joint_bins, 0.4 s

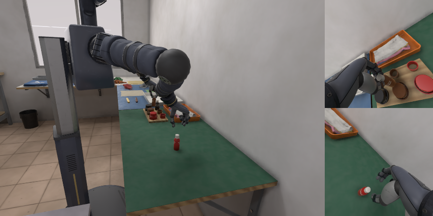R joints 70 77 -109 136 17 -62 90, 390 -288 155, 0 0 -100, 99 -11 0, 44, tips 15 18 124, 23 76 125, 6 77 126, -10 40 66, -21 39 60. L joints 73 58 -98 111 37 -52 67, 533 231 162, 0 -1 -100, -99 11 0, 12, tips 15 -31 124, 24 -60 126, 6 -56 125, -10 -43 56, -22 -42 51. Torso joints 815. Base. Camera -120 -930 522, 51 80 -33, 85 -53 3

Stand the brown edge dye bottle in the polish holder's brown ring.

128 128 128 128 128 128 128 117 128 128 128 128 128 128 128 128 128 128 128 128 128 128 128 129 106 128 105 132 130 127 0 128 128 128 128 128 128 128 128 128 128 128 128 128 128 128 128 128 128 128
